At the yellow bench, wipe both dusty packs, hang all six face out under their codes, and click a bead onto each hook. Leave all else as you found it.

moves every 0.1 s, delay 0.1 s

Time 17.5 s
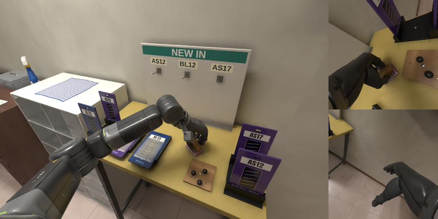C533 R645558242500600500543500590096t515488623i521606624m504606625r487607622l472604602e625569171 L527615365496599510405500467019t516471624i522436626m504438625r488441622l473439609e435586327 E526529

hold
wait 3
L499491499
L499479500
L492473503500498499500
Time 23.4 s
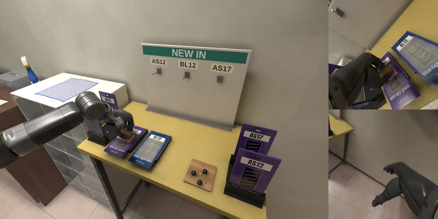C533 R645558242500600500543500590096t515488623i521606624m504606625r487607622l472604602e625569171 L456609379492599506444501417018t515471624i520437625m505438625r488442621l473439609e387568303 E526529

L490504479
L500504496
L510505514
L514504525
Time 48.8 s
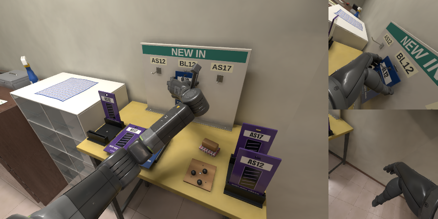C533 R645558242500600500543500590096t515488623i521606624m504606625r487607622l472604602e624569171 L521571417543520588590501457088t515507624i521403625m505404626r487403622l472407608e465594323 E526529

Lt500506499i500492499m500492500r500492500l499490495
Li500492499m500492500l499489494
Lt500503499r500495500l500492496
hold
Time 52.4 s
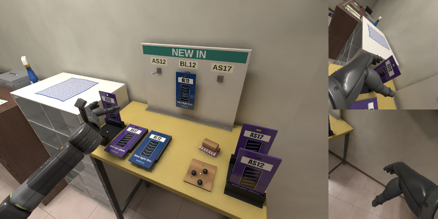C533 R645558242500600500543500590096t515488623i521606624m504606625r487607622l472604602e625569171 L435585395543516589590495457096t515512623i521394624m504394626r487393622l472396602e393604284 E526529

hold
L501499500
hold
hold
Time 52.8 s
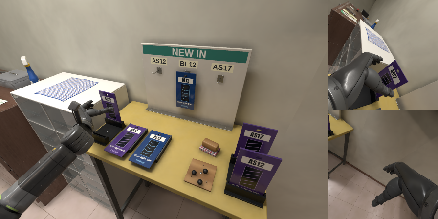C533 R645558242500600500543500590096t515488623i521606624m504606625r487607622l472604602e625569171 L430586397544515589590500456096t515512623i521394624m504394626r487393622l472396602e391603281 E526529

hold
hold
L502500502
hold
hold
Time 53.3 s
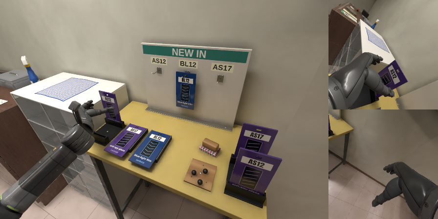C533 R645558242500600500543500590096t515488623i521606624m504606625r487607622l472604602e625569171 L430586397543515589590500456096t515512623i521394624m504394626r487393622l472396602e391603282 E526529

hold
hold
hold
hold
hold
L500500501
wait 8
L507500514
L513500527
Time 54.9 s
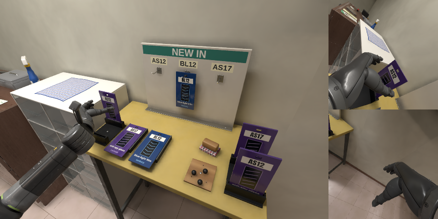C533 R645558242500600500543500590096t515488623i521606624m504606625r487607622l472604602e625569171 L430586397543515589590500456096t515512623i521394624m504394626r487393622l472396602e391603282 E526529

L514499529e516500526
L510500520
L505500510
hold
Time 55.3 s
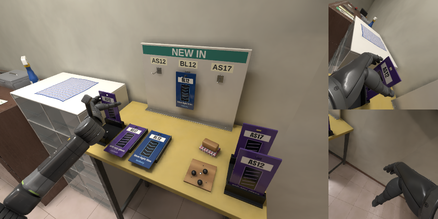C533 R645558242500600500543500590096t515488623i521606624m504606625r487607622l472604602e625569171 L435586407543515589590500456096t515512623i521394624m504394626r487393622l472396602e397604291 E526529

hold
hold
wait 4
Lt500498501i500501500
Lt500489502i500505502m500505500r501505500l500503502
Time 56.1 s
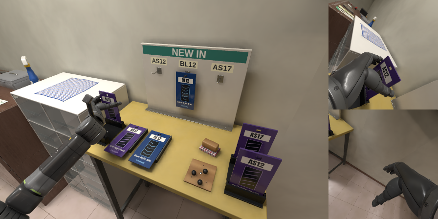C533 R645558242500600500543500590096t515488623i521606624m504606625r487607622l472604602e625569171 L436586407543515589590500456096t515512623i521394624m504394626r487393622l472396602e398604292 E526529

Li500505501
Li500508501r500505500l500503502
Lt499500500i500503500m500504500r500505500l500504502
Lt500501500i500499500m500504500r500505500
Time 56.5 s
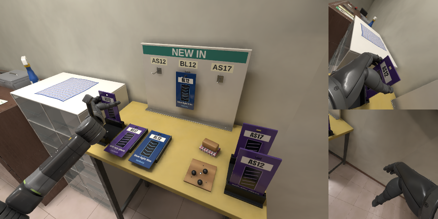C533 R645558242500600500543500590096t515488623i521606624m504606625r487607622l472604602e625569171 L436586407543515589590500456089t515503624i521399625m504398626r488398622l472399604e398604292 E526529

Lm500504499r500505500l500503502
Lm500504499r500499500
Lm500505500l500503501
Lt500493501i500504501m500501500r500501500l500502501
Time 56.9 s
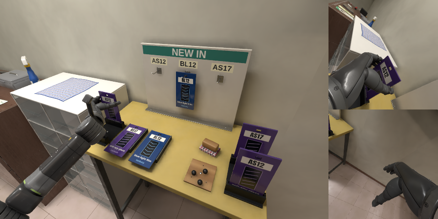C533 R645558242500600500543500590096t515488623i521606624m504606625r487607622l472604602e625569171 L436586407543515589590500456090t515506624i521398625m504403625r488402621l472402606e398604292 E526529

Lt500485502i500508502m500503501r500502500
Lt500477502i499511502m500505500r500503500
Lt500478501m500507500r500504501
Li500510502
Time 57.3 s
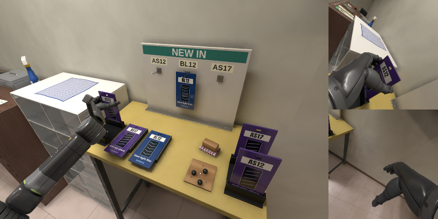C533 R645558242500600500543500590096t515488623i521606624m504606625r487607622l472604602e625569171 L436586407543515589590500456085t516502625i521401626m504403625r487402622l472405607e398604292 E526529

hold
hold
Lr500503500
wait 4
L499494500
L499486500
L502474500499500501500
L506464500e497482516
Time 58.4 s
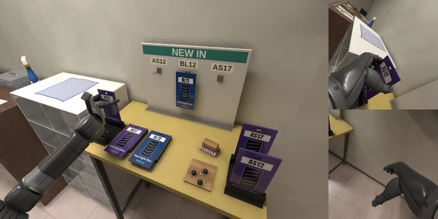C533 R645558242500600500543500590096t515488623i521606624m504606625r487607622l472604602e625569171 L435583407543515589590500456085t516502625i521401626m504403625r487402621l472405607e397603292 E526529

L519466501496500502500e505483523
L536477501493500504500t499480501r501504501e519490531
L548487502491500505500e532496535
L551489503490500505500e539498536
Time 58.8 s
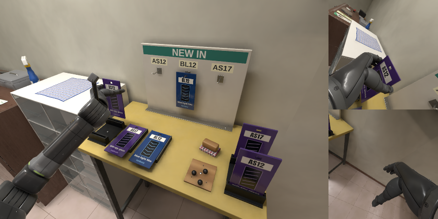C533 R645558242500600500543500590096t515488623i521606624m504606625r487607622l472604602e625569171 L446572408542523588590500456085t515502625i521401626m504403625r488402622l472405607e400597301 E526529

L551489503490500504500e544496535
L551490502490500504500e546494532
L550489502491501505500e548490530
L549489504491501505500e548487527
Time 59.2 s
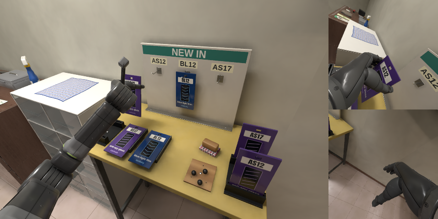C533 R645558242500600500543500590096t515488623i521606624m504606625r487607622l472604602e625569171 L467568408540538583590500457085t515502625i521401626m504403625r488402622l472405607e418596316 E526529

L539492510493500503500
L525495516
L511499515499500500500
L503500508
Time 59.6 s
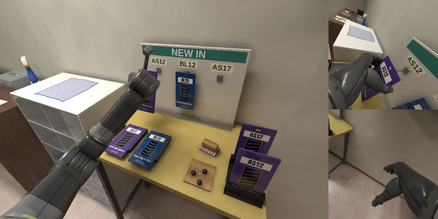C533 R645558242500600500543500590096t515488623i521606624m504606625r487607622l472604602e624569171 L481566413538546580590500457085t515502625i521401626m504403625r488402622l472405607e434591324 E526529

hold
hold
hold
hold
L498499500
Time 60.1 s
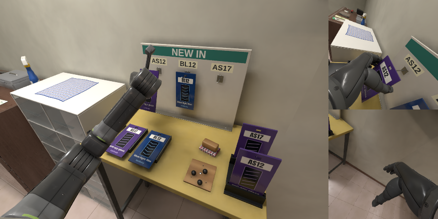C533 R645558242500600500543500590096t515488623i521606624m504606625r487607622l472604602e625569171 L482566414539546580590500456085t515502625i521401626m504403625r488402622l472405607e436591325 E526529

L497499499
hold
L498499499
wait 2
L502501507500501500500
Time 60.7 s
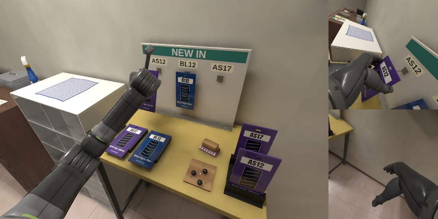C533 R645558242500600500543500590096t515488623i521606624m504606625r487607622l472604602e625569171 L481566414539546580590500456085t515502625i521401626m504403625r488402622l472405607e436591325 E526529

L505502513
L505504513m501507500r499503500
L503505510501500500500
L503506509
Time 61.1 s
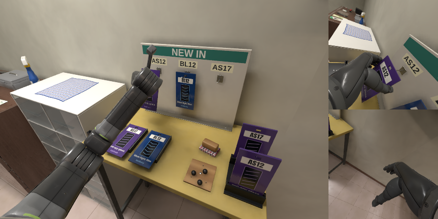C533 R645558242500600500543500590096t515488623i521606624m504606625r487607622l472604602e625569171 L483567418539546579590500456085t515502625i521401626m504403625r488402622l472405607e438590326 E526529

L503506508502500499500t500480501r500504501
L503505508504500498500
L503505509506500497500
L504504511508500496500e500504498
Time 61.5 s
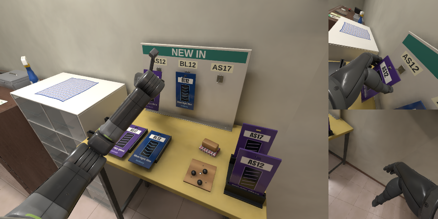C533 R645558242500600500543500590096t515488623i521606624m504606625r487607622l472604602e625569171 L485570422540543581589500455085t515502625i521401626m504403625r487402622l472405607e440591325 E526529

L505503513510500495500
L505502515511500495500
L506501515511500495500
L506501514510500495500
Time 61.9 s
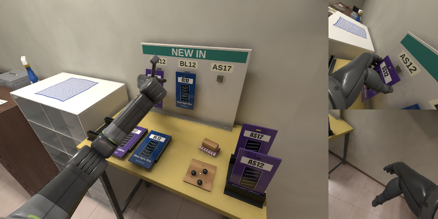C533 R645558242500600500543500590096t515488623i521606624m504606625r487607622l472604602e625569171 L488571427542530585589501455085t515502625i521401626m504403625r487402622l472405607e441593325 E526529

L505502511509500495500
L503502506
hold
hold
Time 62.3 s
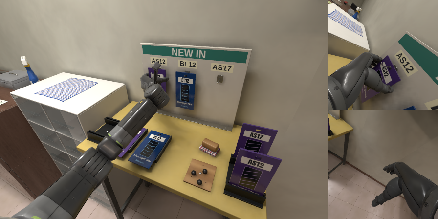C533 R645558242500600500543500590096t515488623i521606624m504606625r487607622l472604602e625569171 L490571432544517588589501455085t515502625i521401626m504403625r487402622l472405607e445594324 E526529

hold
hold
L498499500t500485501i500507501m500506500r501503500
Lt500495500i500502500m500502500r500501500
Lt500501500i500499500m500499500r500499500
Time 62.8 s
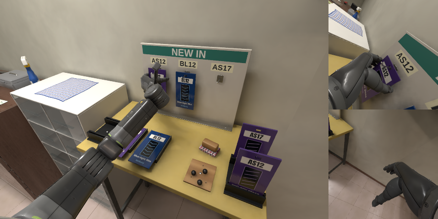C533 R645558242500600500543500590096t515488623i521606624m504606625r487607622l472604602e625569171 L490571432544517588589501455085t515502624i521401626m504403625r488402622l472405607e445594324 E526529

Lt500501500i500498500m500498500r500498500l500499499
Lt500501501i500498500m500498500r500498500l500498499
Lt500501501i500498500m500498500r500497500l500497499
Lt500506499i500497499m500494500r500494500l499492496
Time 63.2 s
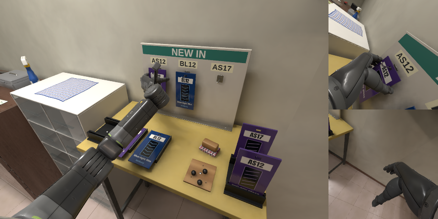C533 R645558242500600500543500590096t515488623i521606624m504606625r487607622l472604602e625569171 L490571432544517588589501455091t515505625i521398625m504401625r487400622l473406607e445594324 E526529

Lt501508498i500497499m500493500r500494500l500492496
Ll500493496
Lt500503499l500496498
hold
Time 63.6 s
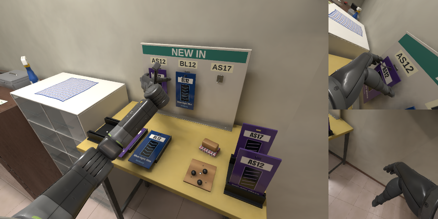C533 R645558242500600500543500590096t515488623i521606624m504606625r487607622l472604602e625569171 L490571432544517588589501455096t516513623i521395624m504394625r487393622l472397603e445594324 E526529

Lt500499500
hold
Le494495502
Le490491504
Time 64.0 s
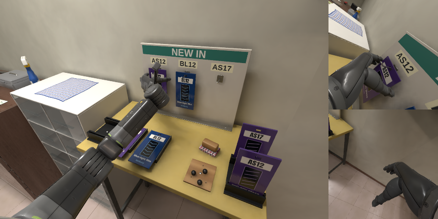C533 R645558242500600500543500590096t515488623i521606624m504606625r487607622l472604602e625569171 L490571432544517588589501455096t516512623i521394624m504394625r487393622l472396602e445594324 E526529

Le489489504
L497499496
L495499491
L490501481
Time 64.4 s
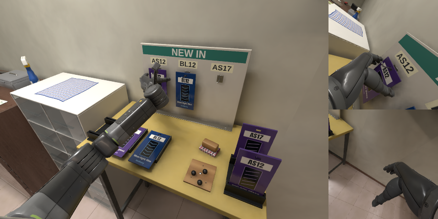C533 R645558242500600500543500590096t515488623i521606624m504606625r487607622l472604602e625569171 L490571431544517588590501455096t516512623i521394624m504394625r487393622l472396602e441591326 E526529

L484501470
L481503461499500500500
L482505458497500501500
L488508459493500504500e475506488
